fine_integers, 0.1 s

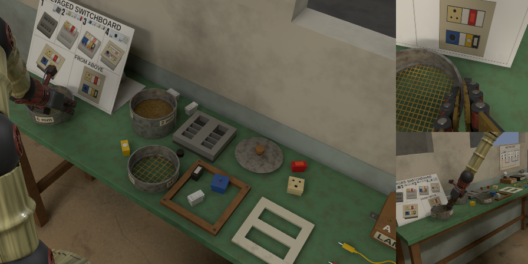R 506 569 68, 59 23 -78, 39 -92 3, 3. Camera -44 -421 1056, 55 44 -71, 67 -75 5
50626,56919,6803,-28034,-5932,-10041,308

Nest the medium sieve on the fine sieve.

50549,56809,10462,-28039,-5941,-10037,49
